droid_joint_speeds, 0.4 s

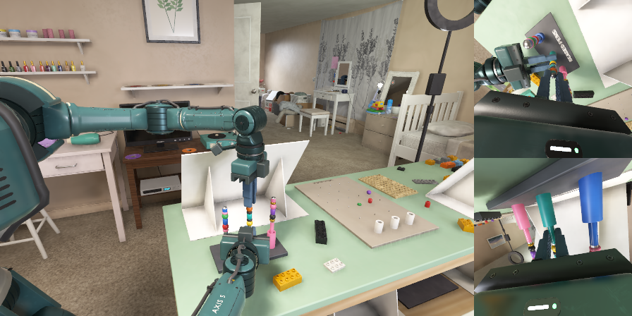R joints 51 16 -81 72 -36 8 -92, 539 130 83, 39 89 -22, -92 40 -1, 10. L joints 82 27 -79 79 81 -95 7, 540 132 175, 1 0 -100, 69 73 0, 12. Torso joints 398. Base. Camera 359 -414 504, 24 91 -35, 96 -26 -1

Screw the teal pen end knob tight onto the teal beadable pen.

[0.00, 0.00, 0.00, 0.00, 0.00, 0.00, 0.00, 1.00, 0.02, 0.00, -0.02, -0.01, 0.03, 0.01, -2.09, 1.00, 0.000, 0.000, 0.000, 0.000]
